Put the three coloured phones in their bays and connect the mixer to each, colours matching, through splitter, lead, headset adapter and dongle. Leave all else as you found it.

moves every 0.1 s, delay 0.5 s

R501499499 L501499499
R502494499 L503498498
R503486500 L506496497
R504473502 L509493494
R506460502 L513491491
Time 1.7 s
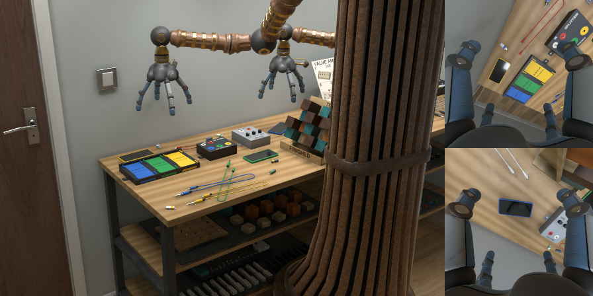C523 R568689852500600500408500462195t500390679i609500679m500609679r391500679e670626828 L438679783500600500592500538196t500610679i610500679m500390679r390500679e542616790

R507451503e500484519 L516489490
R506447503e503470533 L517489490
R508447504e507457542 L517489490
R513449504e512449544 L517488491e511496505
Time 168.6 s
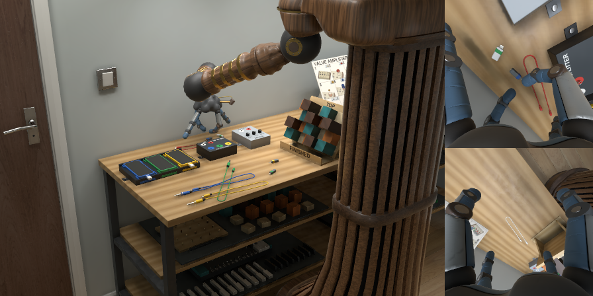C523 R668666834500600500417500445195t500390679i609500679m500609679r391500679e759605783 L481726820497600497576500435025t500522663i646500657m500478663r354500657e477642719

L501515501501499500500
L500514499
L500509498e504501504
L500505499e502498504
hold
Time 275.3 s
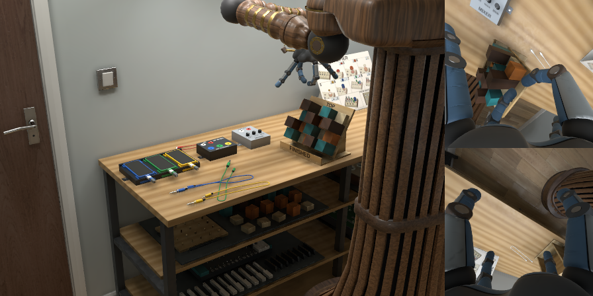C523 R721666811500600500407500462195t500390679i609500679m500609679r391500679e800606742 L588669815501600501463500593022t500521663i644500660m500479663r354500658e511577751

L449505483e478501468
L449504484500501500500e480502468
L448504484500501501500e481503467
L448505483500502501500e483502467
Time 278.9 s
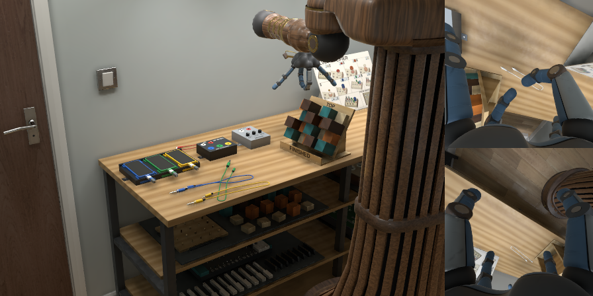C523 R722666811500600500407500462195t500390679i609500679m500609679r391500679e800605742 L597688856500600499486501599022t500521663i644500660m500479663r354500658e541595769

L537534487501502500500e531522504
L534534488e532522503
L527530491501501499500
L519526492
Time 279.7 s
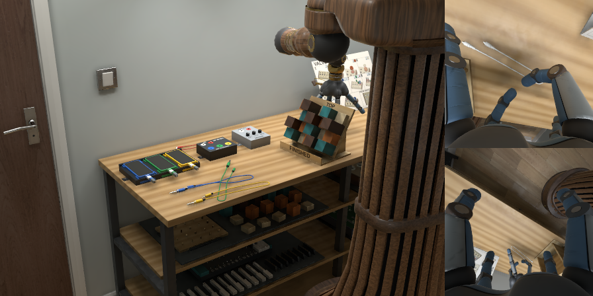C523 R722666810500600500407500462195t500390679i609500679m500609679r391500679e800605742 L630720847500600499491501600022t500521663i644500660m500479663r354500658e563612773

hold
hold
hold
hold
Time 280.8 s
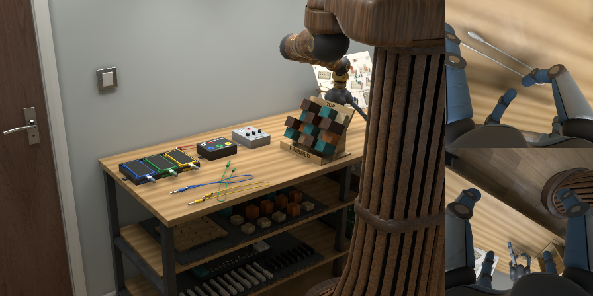C523 R721666810500600500407500462195t500390679i609500679m500609679r391500679e800605742 L634727846500600500492500600022t500521663i644500660m500479663r354500658e569619773

hold
L499497498
L499493498
L499485498
L498476498500499500500e497486503
L496464498500498500500e490478502
L495454497500498500500e487475502
L493449496500498500500e488472503
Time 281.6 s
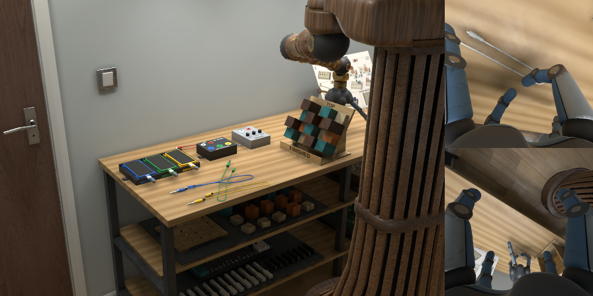C523 R721666811500600500407500462195t500390679i609500679m500609679r391500679e800605742 L635726846500600500492500600022t500521663i644500660m500479663r354500658e569618773

L492446496499498500500e488471501
L493444496499497500500e489472500
L493445496499497500500e490473499
L491448495499498500500e489473498
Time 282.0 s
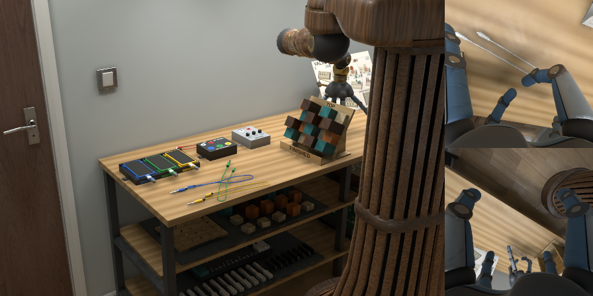C523 R721666811500600500407500462195t500390679i609500679m500609679r391500679e800605742 L634716845500600500491500600022t500521663i644500660m500479663r354500658e564612773

L487451493499498500500e487474496
L478462489499497500500e479481493
L469476485499497500500e472487490
L458488482499497500500e465489486
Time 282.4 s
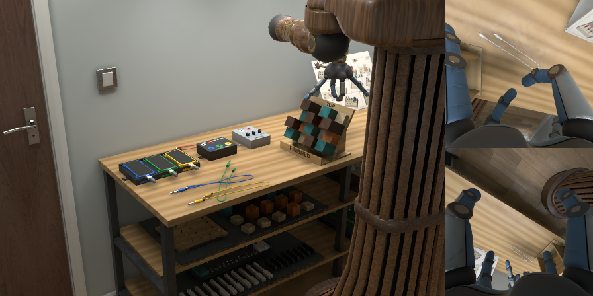C523 R721666810500600500407500462195t500390679i609500679m500609679r391500679e800605742 L631693844500600501487499599022t500521663i644500660m500479663r354500658e556598774

L452496479e460494482
L449498477499498500500e458497479
L449499476499497500500e458500477
L449500477499497500500e460499475
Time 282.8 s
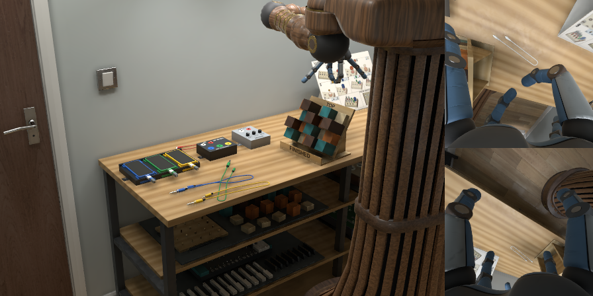C523 R722666810500600500407500462195t500390679i609500679m500609679r391500679e800605742 L625673841500600501483499599022t500521663i644500660m500479663r354500658e547586771

L450500477499497500500e463498474
L450500477499497500500e464499472
L450499478e466496470
L449500478499498500500e468497469
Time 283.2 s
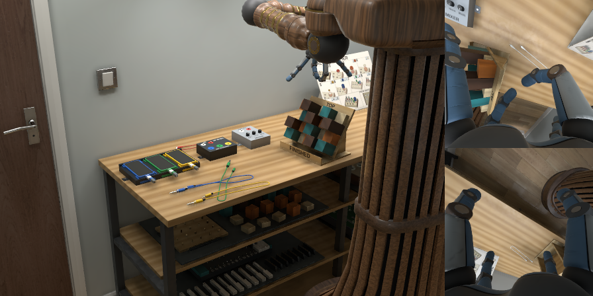C523 R721666811500600500407500462195t500390679i609500679m500609679r391500679e800606742 L605670833500600501480499598022t500521663i644500660m500479663r354500658e528582763

L449500477499497500500e469498467
L450499477500497500500e471497466
L450500477500497500500e474500467
L450499477499497500500e476499466
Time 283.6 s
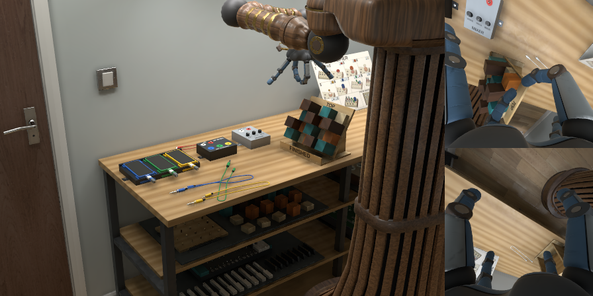C523 R721666810500600500407500462195t500390679i609500679m500609679r391500679e800605742 L582670823500600501475499597022t500521663i644500660m500479663r354500658e509581750

L450500477499497501500e479499467
L450500477e480498465
L450499478500498500500e482500466
L449499477500497500500e483500464
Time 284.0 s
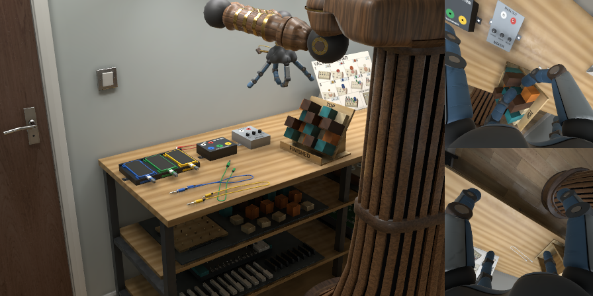C523 R721666810500600500407500462195t500390679i609500679m500609679r391500679e800606742 L560670814501600501472499596022t500521663i644500660m500479663r354500658e494579734

L450500477500497500500e486499466
L452500478499497500500e488500468
L456499482499497501500e491500474
L472500493500497501500e496501488
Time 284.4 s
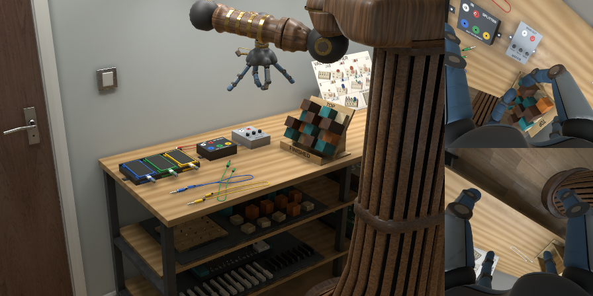C523 R721666810500600500407500462195t500390679i609500679m500609679r391500679e800606742 L538670805500600500468500595022t500521663i644500660m500479663r354500658e483578717

L492500505500497501500e502502507
L515499520e508501525
L531499532500498500500e514502540
L539499537500497500500e518504546
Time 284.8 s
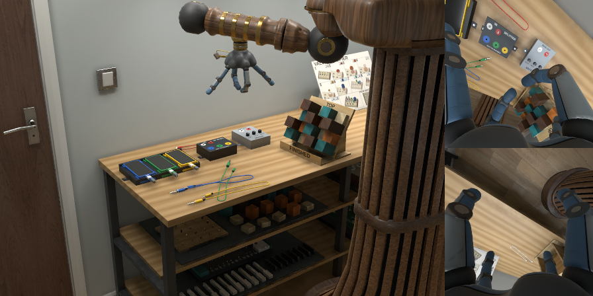C523 R721666810500600500407500462195t500390679i609500679m500609679r391500679e800606742 L516670795501600500464500593022t500521663i644500660m500479663r354500658e476577700

L540499537500497501500e521504547
L539499536500497501500e523504545
L539499535501498500500e525506544
L539499535501498500500e527506542
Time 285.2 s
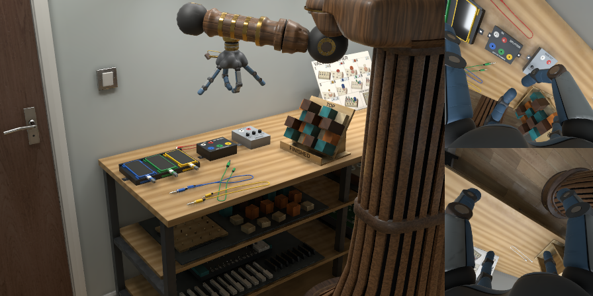C523 R721666810500600500407500462195t500390679i609500679m500609679r391500679e800606742 L511670797500600500460500592022t500521663i644500660m500479663r354500658e476578701

L538499536501497500500e530506542
L538499537e532506540
L538499536501498500500e535507540
L539499535501497500500e536507536
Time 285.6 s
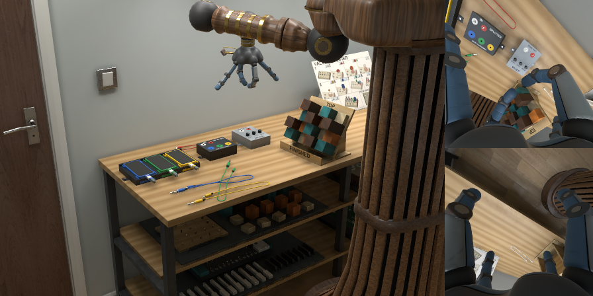C523 R721666811500600500407500462195t500390679i609500679m500609679r391500679e800605742 L528670814500600499456501590022t500521663i644500660m500479663r354500658e486579721

L540499534501497500500e539507535
L542499530501498500500e541507534
L544499526502498500500e540505530
L547499522502497500500e540504526
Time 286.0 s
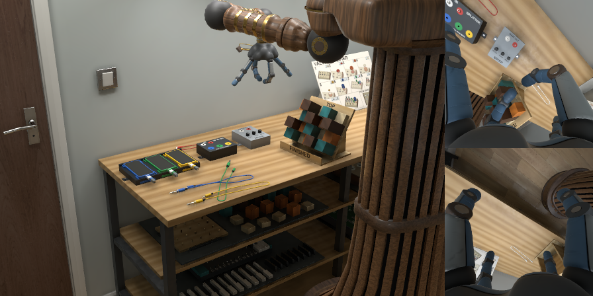C523 R721666811500600500407500462195t500390679i609500679m500609679r391500679e800605742 L546670831500600499453501588022t500521663i644500660m500479663r354500658e499581740

L548500518e541507525
L545505514501498500500e539508521
L539512509501497500500
L530525502501497500500
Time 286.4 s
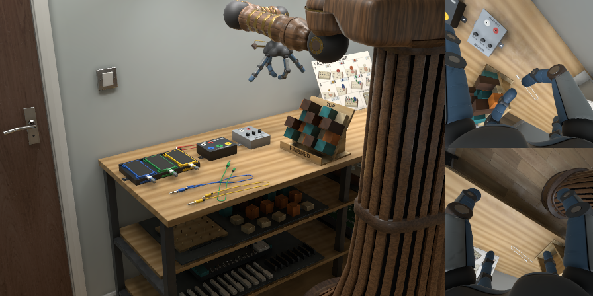C523 R721666811500600500407500462195t500390679i609500679m500609679r391500679e800605742 L564670846500600498449501586022t500521663i644500660m500479663r354500658e516584755

L521537495501498500500
L514546490501498499500e508525503
L511550487501497499500e506526502
L510551486501497500500e507527501
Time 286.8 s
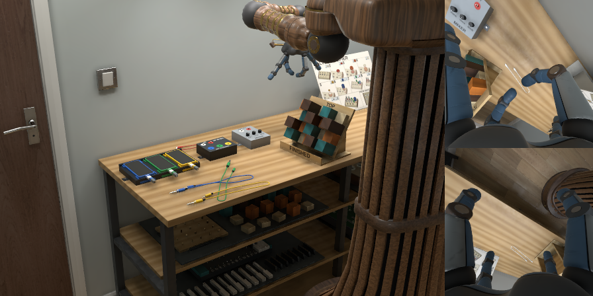C523 R722666811500600500407500462195t500390679i609500679m500609679r391500679e800606742 L586671855500600499446501584022t500521663i644500660m500479663r354500658e533586766

L511551486501498500500e508530501
L512548488501498500500e511529501
L511549487500498500500e513530500
L508541490500498500500e512525499
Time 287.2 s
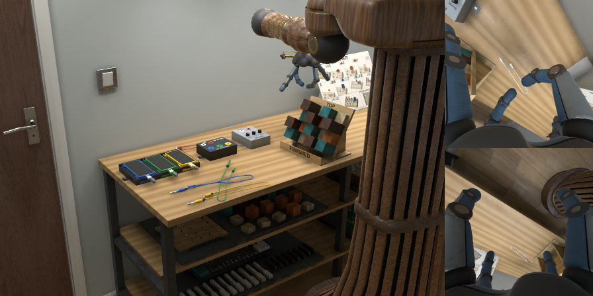C523 R721666811500600500407500462195t500390679i609500679m500609679r391500679e800605742 L596687855500600499443501582022t500521663i644500660m500479663r354500658e540595769

L505533492e511522499
L503522495501499500500e509515500
L501511498
L499503499
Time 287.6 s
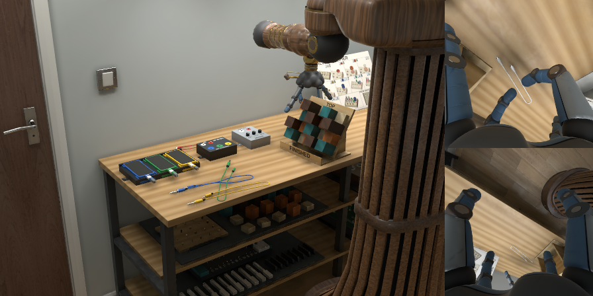C523 R721666810500600500407500462195t500390679i609500679m500609679r391500679e800606742 L601710849500600500439500580022t500521663i644500660m500479663r354500658e543607769

L499500498
hold
hold
hold
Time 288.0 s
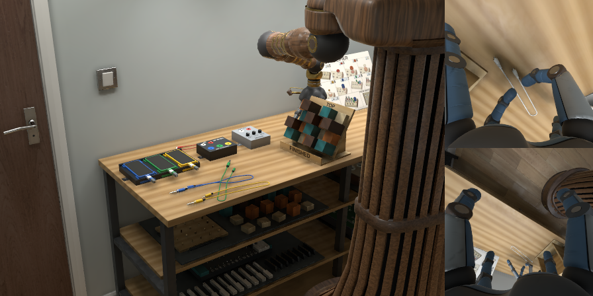C523 R721666811500600500407500462195t500390679i609500679m500609679r391500679e800605742 L604726846500600499438500578022t500521663i644500660m500479663r354500658e547615768

hold
hold
L499497499
L499493499
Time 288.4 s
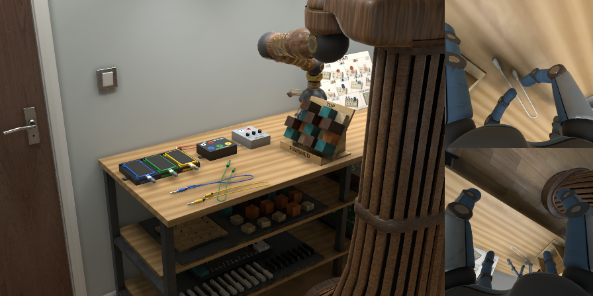C523 R721666811500600500407500462195t500390679i609500679m500609679r391500679e800605742 L604727846500600500437500578022t500521663i644500660m500479663r354500658e547616768

L499485498
L499477498500501499500
L498465497500502499500e492481501
L496456497500502500500e490473501
L495450496500502500500e489472500
L495447495499503500500e490472499
L493445496499503500500e492471499
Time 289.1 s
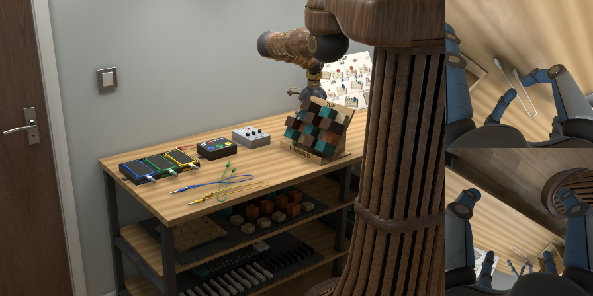C523 R721666811500600500407500462195t500390679i609500679m500609679r391500679e800605742 L604724846500600500437500578022t500521663i644500660m500479663r354500658e545614768

Re499499503 L494446496499503500500e492472498
L493448495499503500500e492472496
L490452493499503500500e491475495
L481461489499503500500
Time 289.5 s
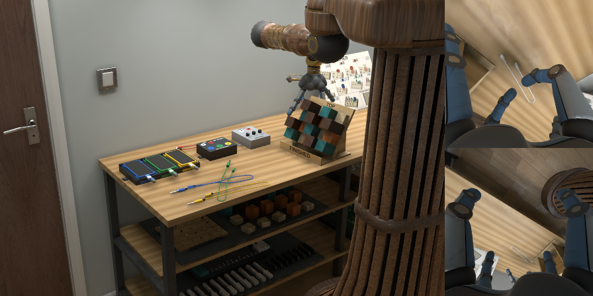C523 R721666810500600500407500462195t500390679i609500679m500609679r391500679e800606742 L603706846500600501440499580022t500521663i644500660m500479663r354500658e539603768

L472474483499503500500
L462486478e468492480
L455495474500502500500e464495476
L453500472500503500500e463496472
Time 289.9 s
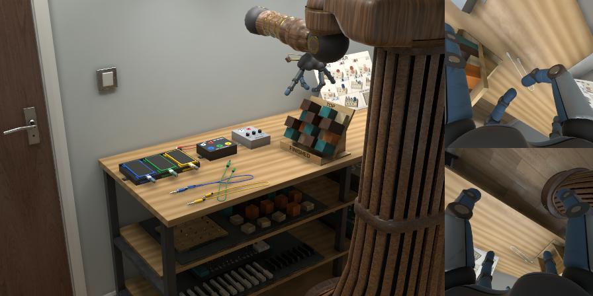C523 R721666810500600500407500462195t500390679i609500679m500609679r391500679e800605742 L600683844500600501444500583022t500521663i644500660m500479663r354500658e533590766

L453500472499503499500e465497471
L453499472499503500500e467497470
L453499472499503500500e469497469
L453500472499503500500e471499468
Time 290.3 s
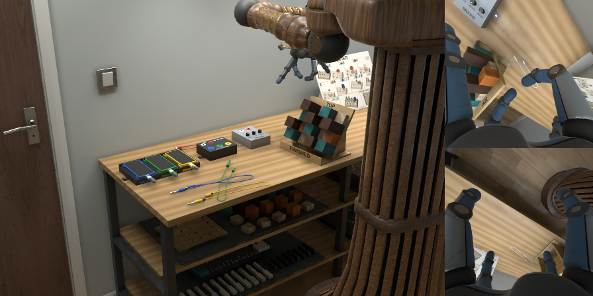C523 R721666811500600500407500462195t500390679i609500679m500609679r391500679e800605742 L589670838500600501447499585022t500521663i644500660m500479663r354500658e521582759

L453500473499503500500e472500466
L453500472499502500500e475500467
L453499472499502500500e477498466
L453499472499503500500e478499464
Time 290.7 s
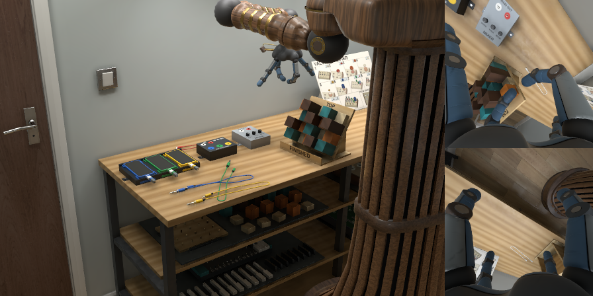C523 R721666810500600500407500462195t500390679i609500679m500609679r391500679e800605742 L568670826500600501451499587022t500521663i644500660m500479663r354500658e504579744

L453500472500503500500e480501464
L453500473500503501500e482498463
L453500473499503501500e485497465
L455499473499502500500e487500467
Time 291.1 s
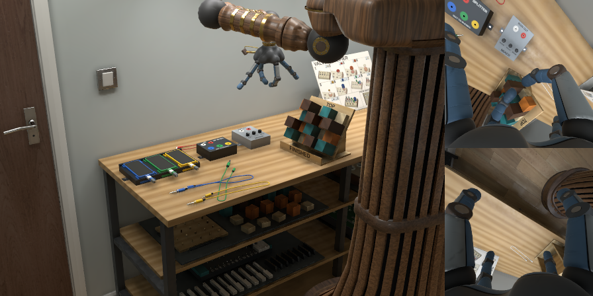C523 R721666810500600500407500462195t500390679i609500679m500609679r391500679e800605742 L547670814501600501455500589022t500521663i644500660m500479663r354500658e490578728

L459499476500502500500e489501469
L473500487500503500500
L490500500499503501500
L512499516499503501500
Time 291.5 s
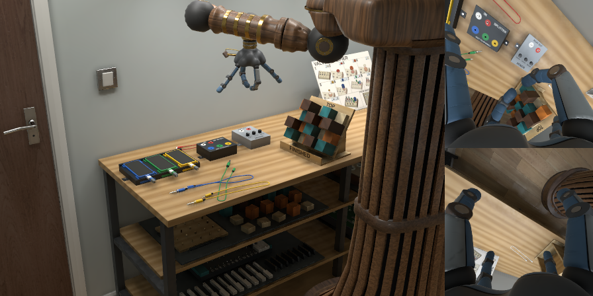C523 R721666810500600500407500462195t500390679i609500679m500609679r391500679e800605742 L526670803500600501459499591022t500521663i644500660m500479663r354500658e480577710

L528499529500503501500e512503536
L537499536500503501500e517502544
L539499537500502500500e520504546
L540499535501502500500e522506545
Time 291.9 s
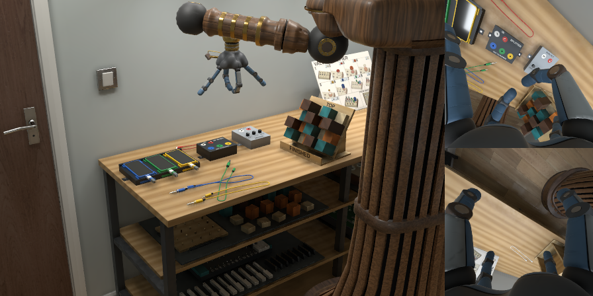C523 R721666810500600500407500462195t500390679i609500679m500609679r391500679e800605742 L509670794501600501463500593022t500521663i644500660m500479663r354500658e475577697

L539499535501503500500e524505543
L538500535501503500500e527505543
L537499536501503500500e529507542
L538499536501503500500e530508539
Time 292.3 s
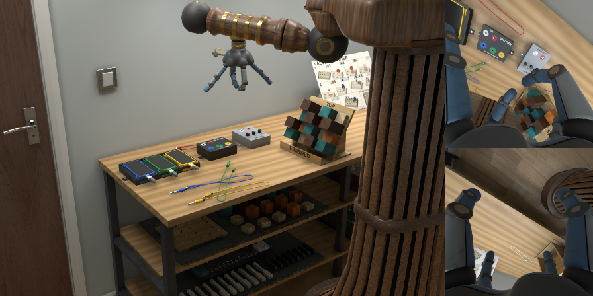C523 R721666811500600500407500462195t500390679i609500679m500609679r391500679e800605742 L518670805500600500468500595022t500521663i644500660m500479663r354500658e480578710

L538499536501503500500e534507540
L538499535501503500500e536507538
L538499534501503500500e538508536
L540499531501503500500e539508533
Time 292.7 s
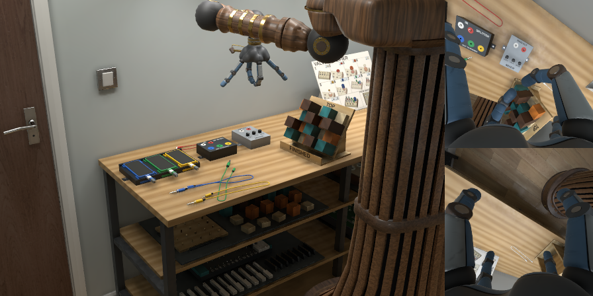C523 R721666810500600500407500462195t500390679i609500679m500609679r391500679e800605742 L536670821500600499471501596022t500521663i644500660m500479663r354500658e491580729

L543499527502503500500e539506530
L546499523502503500500e541505529
L548499519501503500500e541505525
L548501515501503500500e540505522
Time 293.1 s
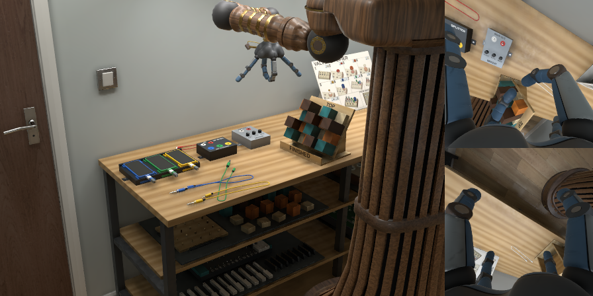C523 R721666811500600500407500462195t500390679i609500679m500609679r391500679e800605742 L553670838500600499476501597022t500521663i644500660m500479663r354500658e506583747

L545507511501503500500e537508518
L539518503501503500500
L534528496501503500500
L530535491
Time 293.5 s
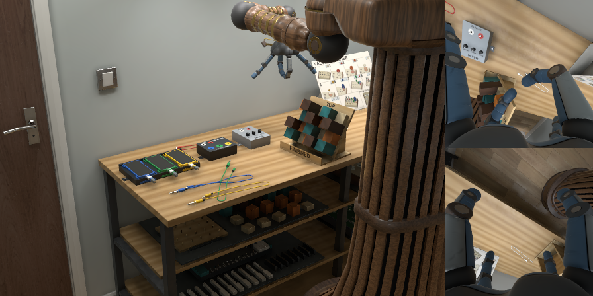C523 R721666811500600500407500462195t500390679i609500679m500609679r391500679e800605742 L573670851500600499480501598022t500521663i644500660m500479663r354500658e523585760

L527541486501502500500e514522505
L526543485501503499500e513523504
L526543485501504499500e516524505
L527543485501503500500e518525504
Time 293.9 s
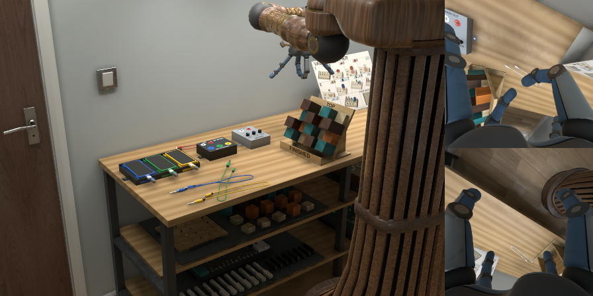C523 R722666811500600500407500462195t500390679i609500679m500609679r391500679e800605742 L593675856500600499485501599022t500521663i644500660m500479663r354500658e539588768

L527543485501503500500e520526504
L526542485500503499500e519527502
L524540486500502499500e521527502
L519536489501502500500e519522501
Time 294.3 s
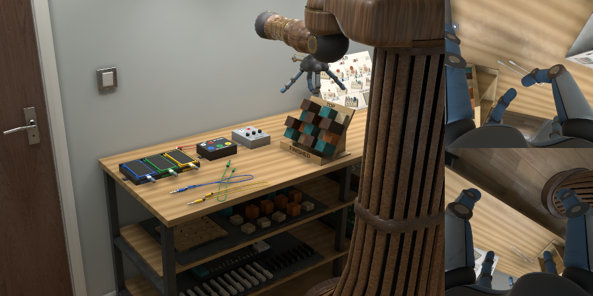C523 R721666810500600500407500462195t500390679i609500679m500609679r391500679e800605742 L606692852500600500489500599022t500521663i644500660m500479663r354500658e544598770

L513529491
L507519494
L502510497
hold
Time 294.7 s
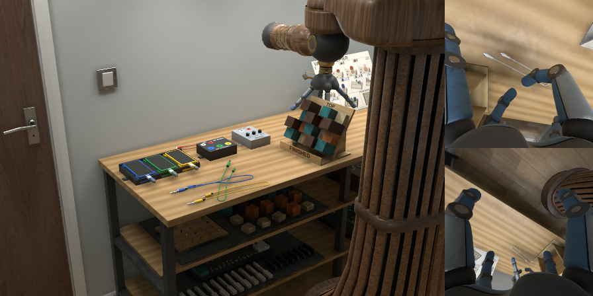C523 R722666810500600500407500462195t500390679i609500679m500609679r391500679e800605742 L618712845500600499494501600022t500521663i644500660m500479663r354500658e552608771

hold
hold
hold
L499499499
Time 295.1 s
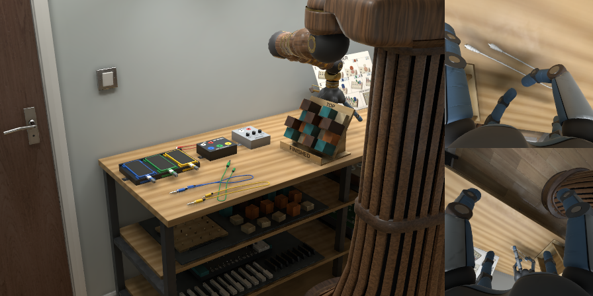C523 R721666811500600500407500462195t500390679i609500679m500609679r391500679e800605742 L625726842500600500495500600022t500521663i644500660m500479663r354500658e557616771

hold
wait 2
L500497499
L500493499
L499485498
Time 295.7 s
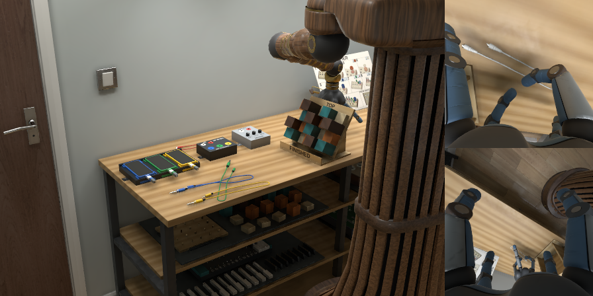C523 R721666810500600500407500462195t500390679i609500679m500609679r391500679e800605742 L625727842500600500495500600022t500521663i644500660m500479663r354500658e558617771

L498476498
L496464497500499500500e492479502
L495454496500498500500e489472502
L494448497500497500500e487471500
L493446496499497500500e488472499
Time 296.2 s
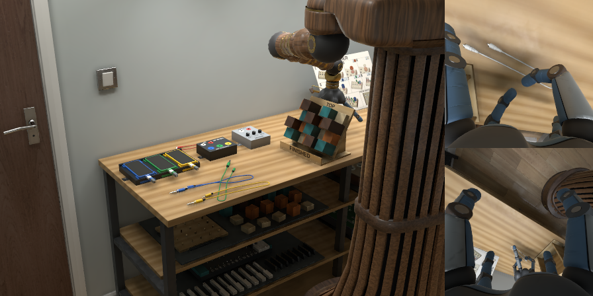C523 R721666811500600500407500462195t500390679i609500679m500609679r391500679e800605742 L625725842500600500495500600022t500521663i644500660m500479663r354500658e557616771

L493445496499497500500e490472499
L493445496499497500500e491471498
Re499501502 L491447495499496500500e491472497
L488451494499496500500e490475496
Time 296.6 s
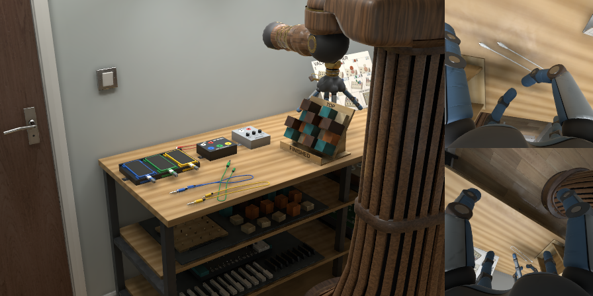C523 R721666810500600500407500462195t500390679i609500679m500609679r391500679e800605742 L623708841500600501493499600022t500521663i644500660m500479663r354500658e552607771

L478464489499497500500e482480492
L467476485499497500500e472487487
L457488481499497500500e463492481
L451496478499497500500e462495479
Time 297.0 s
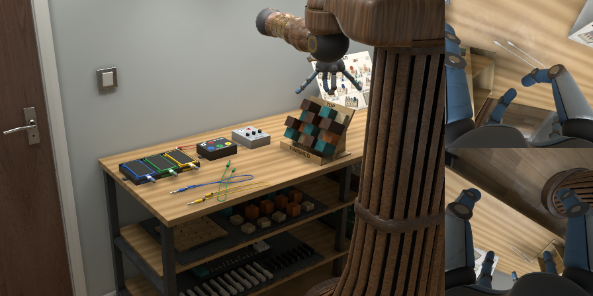C523 R721666811500600500407500462195t500390679i609500679m500609679r391500679e800605742 L620684840500600501489499599022t500521663i644500660m500479663r354500658e545593770

L449499477499497500500e460496475
L450499477499496500500e462498474
L450499477499496500500e463499472
L450500477499497500500e465497470
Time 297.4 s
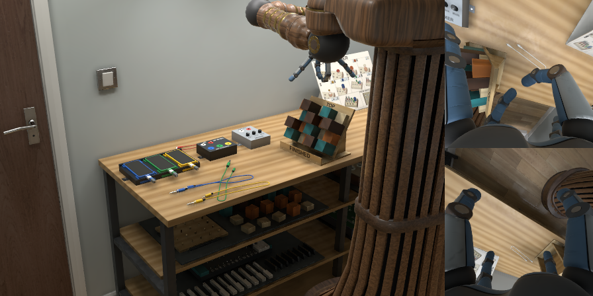C523 R722666811500600500407500462195t500390679i609500679m500609679r391500679e800605742 L609670835500600501483499599022t500521663i644500660m500479663r354500658e534583766

L449500477499497500500e467497469
L449500477499497500500e469497468
L450500477499497500500e471497467
L450500476499497500500e472499465
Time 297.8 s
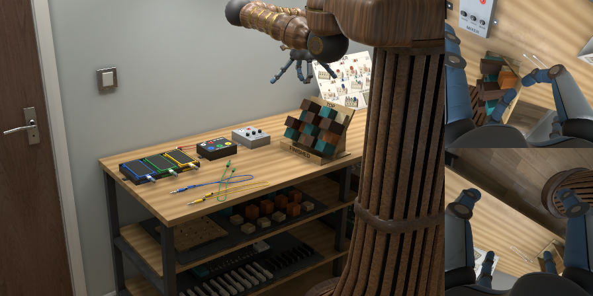C523 R721666810500600500407500462195t500390679i609500679m500609679r391500679e800605742 L587670826500600501478499598022t500521663i644500660m500479663r354500658e515581754

L450499477500496501500e475500466
L450499477500496501500e477499465
L450500477499497500500e480498466
L449500477499497500500e481497464
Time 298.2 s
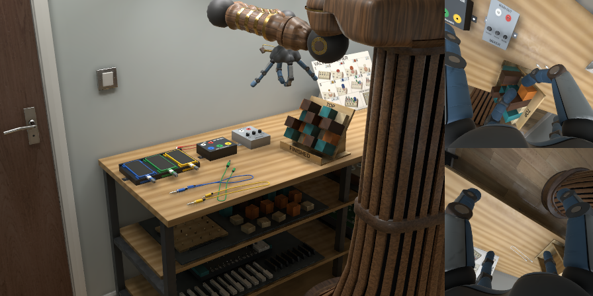C523 R721666810500600500407500462195t500390679i609500679m500609679r391500679e800605742 L564670816501600500474500596022t500521663i644500660m500479663r354500658e499579739

L449499477500497500500e483500465
L450499477500497501500e485501466
L451500477500496501500e488501469
L454500480499496500500e490500471
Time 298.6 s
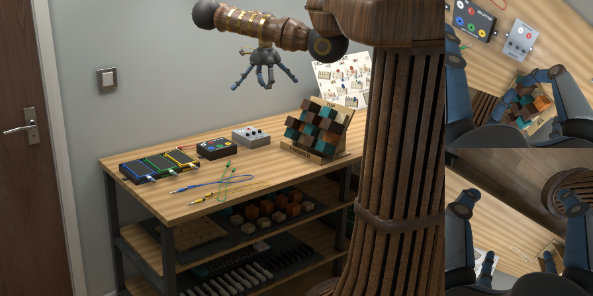C523 R721666810500600500407500462195t500390679i609500679m500609679r391500679e800605742 L542670806500600501468500595022t500521663i644500660m500479663r354500658e486578722

L469500490500497500500e496500487
L488499503500497501500
L511499518500497501500
L529499530500497500500
